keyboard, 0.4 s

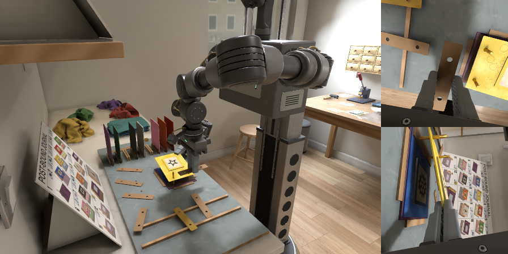R -62 482 927, -46 11 -88, 10 -98 -17, 1. L 3 440 741, 0 100 0, -47 0 88, 23. Base. Camera 1371, 0 36 93, 100 1 0

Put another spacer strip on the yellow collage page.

R> f3 w1 i1 x1 L> x23
